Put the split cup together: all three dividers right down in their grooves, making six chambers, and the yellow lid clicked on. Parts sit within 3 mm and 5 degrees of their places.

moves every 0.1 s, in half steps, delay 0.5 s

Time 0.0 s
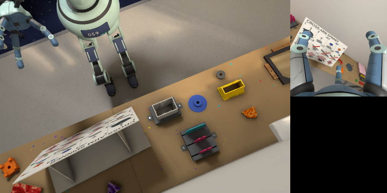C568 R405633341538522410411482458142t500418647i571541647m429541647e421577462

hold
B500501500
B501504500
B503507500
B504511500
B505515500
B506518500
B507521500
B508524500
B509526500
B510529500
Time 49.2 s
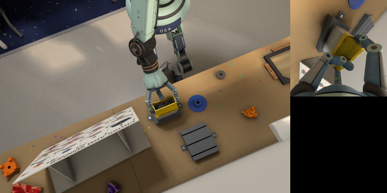C568 R500720330525577442529437428077t500528602i550523650m449524650e498595404

Ri512507499m489506499
Ri516509497m486508498
Ri514509496m488508497
Ri507507498m493507498
Rt500500499i501505499m498505499
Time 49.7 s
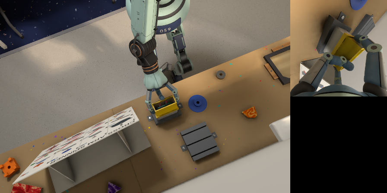C568 R500720330525577442529436429077t500528602i550523650m449524650e498595404

Rt500500498i498502500m501503499
Ri498501500
hold
Rt500500501i499501500
hold
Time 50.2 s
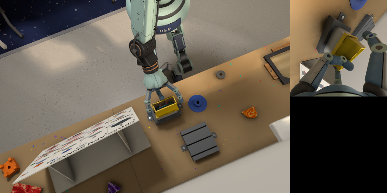C568 R500720330525577441529436429104t500528602i568536647m434535647e498595404

hold
Rt500499498
R499498502t500499497
R496484509t500499497
R492466522
R483450539
R478442553
R475442561
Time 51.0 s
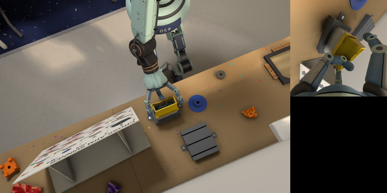C568 R500720330525577441529436429102t500528600i565538647m435537647e498595404

R476450563t500500501
R478464553
R485476536t500500502
R492490519t500501502
R498498506
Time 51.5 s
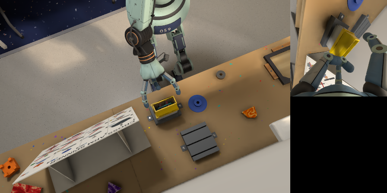C568 R496709339525577441529436429102t500527598i565538647m435537647e499586419

hold
Rt500499498
Rt500499497
hold
hold
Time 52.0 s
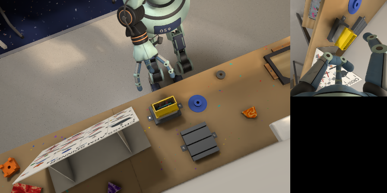C568 R492702350525577441529436429102t500528601i565538647m435537647e500582429

hold
hold
Rt500500501
hold
Rt500500501
Rt500500502
Rt500501502
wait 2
Rt500499498
Rt500499497
hold
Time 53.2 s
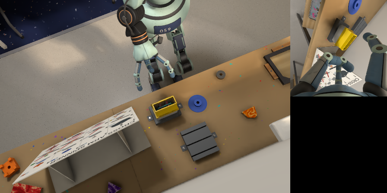C568 R492702349525577442529437429102t500527600i565538647m435537647e500582429

hold
hold
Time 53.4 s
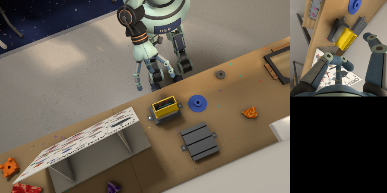C568 R492702349525577442529437429102t500528601i565538647m435537647e500582429

hold
Rt500500501
hold
Rt500500502
hold
Rt500501502
hold
hold
Rt500499498
Rt500499497
done
